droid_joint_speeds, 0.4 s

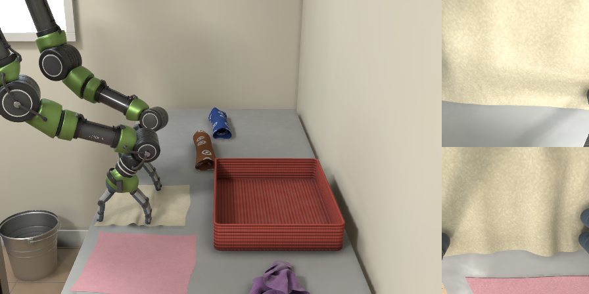R joints -15 10 59 11 -108 15, 408 -111 816, 0 1 -100, 100 -1 0, 120, tips 0 -71 145, 12 66 147, -12 67 146. L joints -16 11 59 11 -108 15, 406 105 815, 0 0 -100, -100 1 0, 126, tips 0 77 145, 12 -76 146, -12 -77 146. Torso joints 815. Base. Camera 677 -1503 1587, 0 93 -37, 100 0 0

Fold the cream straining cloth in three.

[0.00, -0.02, 0.02, 0.00, 0.00, 0.01, 0.00, 0.000, -0.010, 0.001, 0.000, 0.017, -0.002, 0.000, 0.016, 0.001, 0.00, 0.00, -0.01, 0.00, 0.00, 0.00, 0.00, 0.000, -0.003, 0.002, 0.000, 0.002, 0.000, 0.000, 0.006, 0.002, 0.000, 0.000, 0.000, 0.000]
